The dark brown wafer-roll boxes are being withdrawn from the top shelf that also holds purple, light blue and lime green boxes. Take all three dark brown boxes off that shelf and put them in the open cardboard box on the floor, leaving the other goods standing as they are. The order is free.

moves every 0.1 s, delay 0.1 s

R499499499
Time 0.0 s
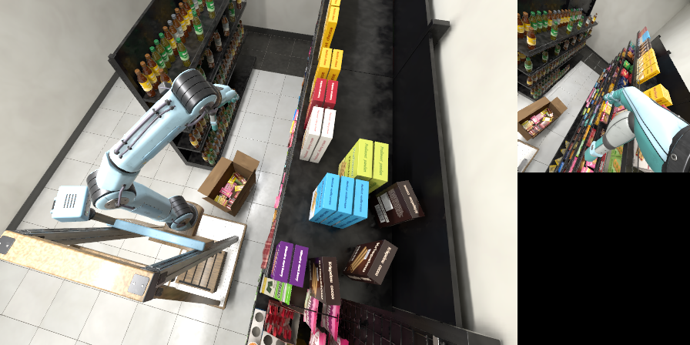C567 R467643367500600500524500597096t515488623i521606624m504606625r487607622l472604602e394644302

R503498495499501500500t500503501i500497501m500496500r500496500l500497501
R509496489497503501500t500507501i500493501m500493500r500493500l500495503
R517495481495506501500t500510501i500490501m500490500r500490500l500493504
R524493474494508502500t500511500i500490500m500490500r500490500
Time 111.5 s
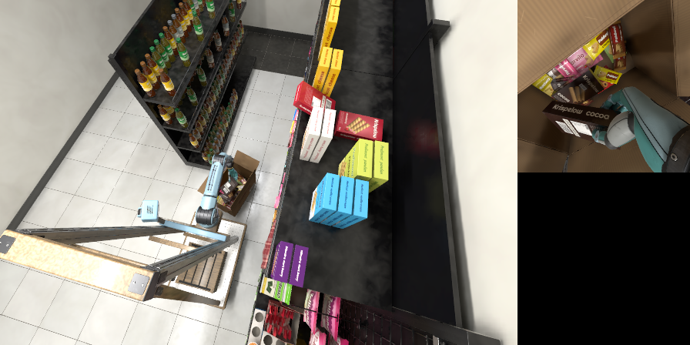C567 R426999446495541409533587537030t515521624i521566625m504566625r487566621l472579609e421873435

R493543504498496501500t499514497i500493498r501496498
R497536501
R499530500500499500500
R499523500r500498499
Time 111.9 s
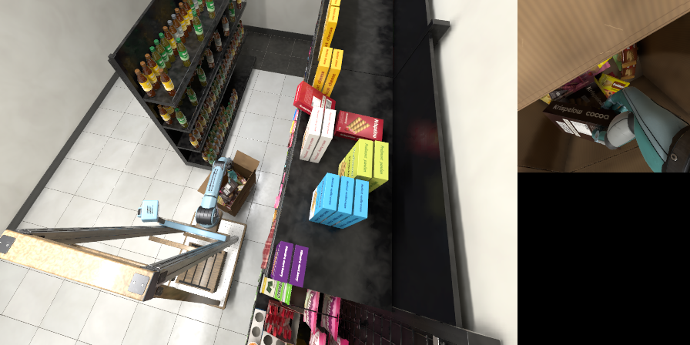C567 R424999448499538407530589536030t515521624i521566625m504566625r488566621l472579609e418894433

R500516500
R500509500
hold
hold
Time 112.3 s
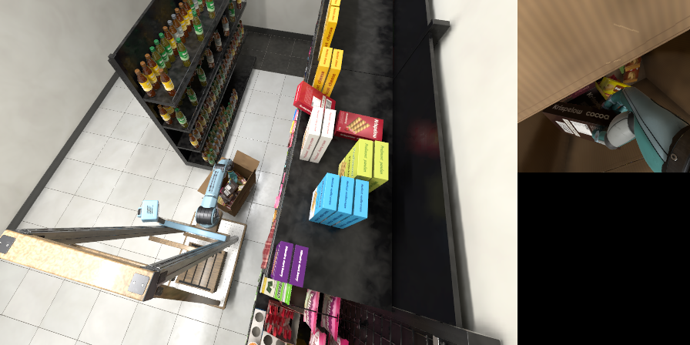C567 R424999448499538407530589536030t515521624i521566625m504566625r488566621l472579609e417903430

hold
Rt499511498i500495499m500496499r500499499
Rt500504500i500498500m500499500r500499500
Rt500499500i500501500m500501500r500501500
Rl500501500
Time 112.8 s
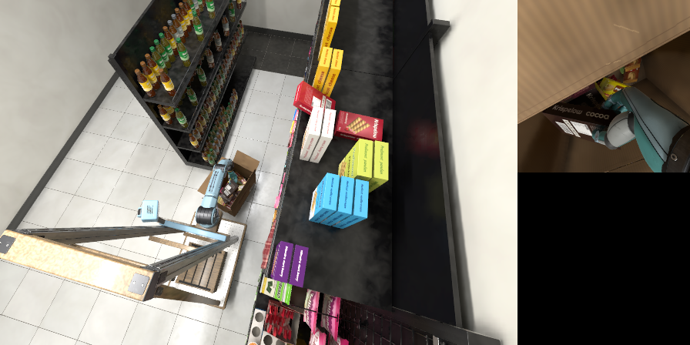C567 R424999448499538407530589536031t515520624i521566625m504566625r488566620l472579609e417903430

Ri500501500m500501500r500501500l500502500
Rt500499500i500501500m500501500r500501500l500502500
Rt500497500i500503500m500503500r500503500l500504500
Rt500493500i500509500m500509500r500508500l500507500
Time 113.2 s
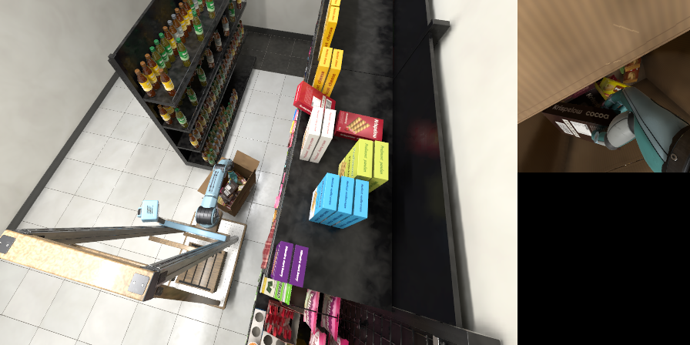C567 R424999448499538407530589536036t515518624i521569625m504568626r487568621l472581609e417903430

Rt500492500i500514500m500512500r500512501l500509499
Ri500510500r500510501
Rt500498500i500504500r500507500l500502500
Rt500501500
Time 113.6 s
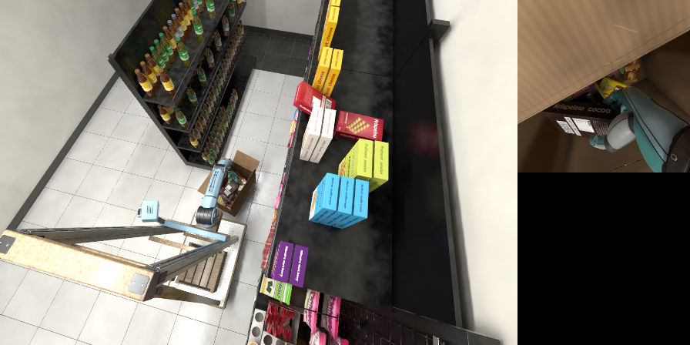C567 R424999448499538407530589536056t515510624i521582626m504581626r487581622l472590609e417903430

R501499500t500501500i500501500m500502500r500502500
R505499505t500497500i500505500m500505500r500504500l500503499
R510499510t500496500m500506499l500503499
R515498515m500503500l500501499
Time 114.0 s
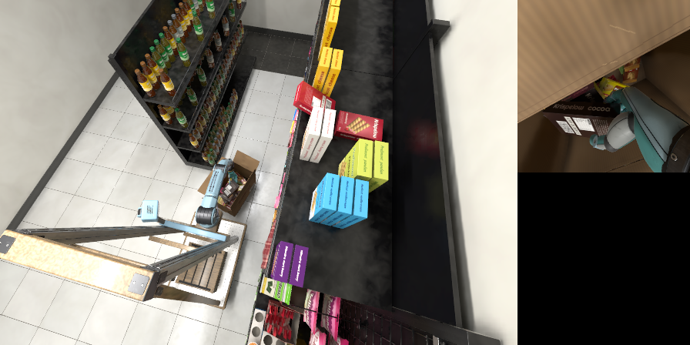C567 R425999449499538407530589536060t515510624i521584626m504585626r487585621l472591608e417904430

R517495517m500501500r500501500l500499500
R515491515l500498501
R512486512m500499500
R507478507l501498501
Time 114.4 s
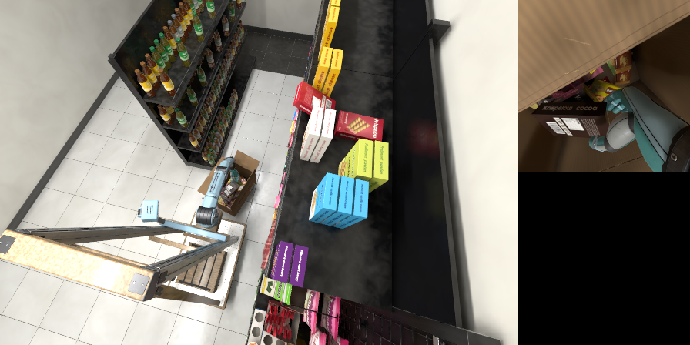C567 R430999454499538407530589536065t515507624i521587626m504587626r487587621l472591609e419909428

R503470503
R502461500501500499500l500499500
R503454498501501497500
R508447496502502494500
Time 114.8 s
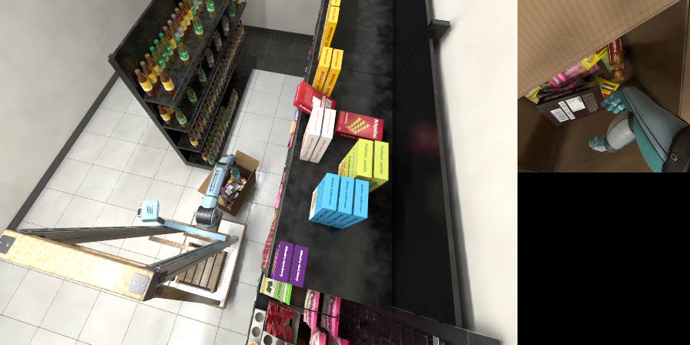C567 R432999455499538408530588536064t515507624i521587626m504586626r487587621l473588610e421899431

R513442494504503491500
R518439491505504489500l500502499
R520438490506504487500
R521438488506505487500e490429498
